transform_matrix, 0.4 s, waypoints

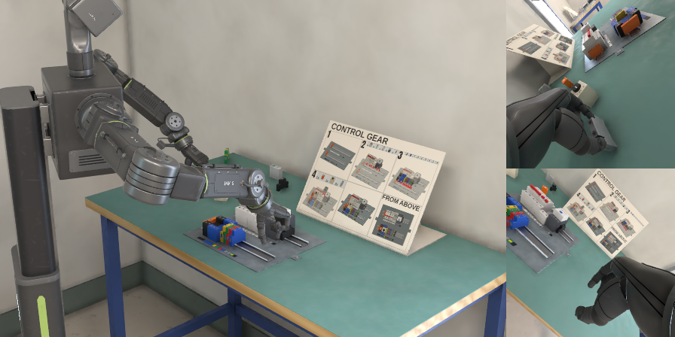R 431 -329 150, 0 1 -100, 90 43 0, 21, tips 12 16 104, 12 62 105, 5 37 62, -9 34 56, -18 33 50. L 437 361 41, 0 0 -100, -67 75 0, 21, tips 12 -16 105, 13 -62 106, 5 -37 62, -8 -34 56, -18 -32 50. Base. Camera -183 -1916 973, 32 88 -35, 94 -34 -1
right matrix: -0.432 0.902 -0.001 0.431 0.902 0.432 0.007 -0.329 0.007 0.002 -1.000 0.150; gripper: 0.021; thumb: 0.012 0.016 0.104; index: 0.012 0.062 0.105; middle: 0.005 0.037 0.062; ring: -0.009 0.034 0.056; little: -0.018 0.033 0.050
left matrix: -0.746 -0.666 0.002 0.437 -0.666 0.746 0.002 0.361 -0.003 0.001 -1.000 0.041; gripper: 0.021; thumb: 0.012 -0.016 0.105; index: 0.013 -0.062 0.106; middle: 0.005 -0.037 0.062; ring: -0.008 -0.034 0.056; little: -0.018 -0.032 0.050
base: 0.000 0.000 0.000

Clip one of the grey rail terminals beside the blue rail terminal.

right matrix: -0.429 0.903 -0.002 0.431 0.903 0.429 0.007 -0.329 0.007 0.001 -1.000 0.150; middle: 0.005 0.037 0.063; ring: -0.009 0.033 0.056; little: -0.017 0.033 0.050
left matrix: -0.745 -0.667 0.001 0.438 -0.667 0.745 0.003 0.353 -0.003 0.002 -1.000 0.062; gripper: 0.002; thumb: 0.013 -0.027 0.103; index: 0.014 -0.051 0.104; middle: 0.005 -0.037 0.059; ring: -0.008 -0.034 0.053; little: -0.018 -0.033 0.049
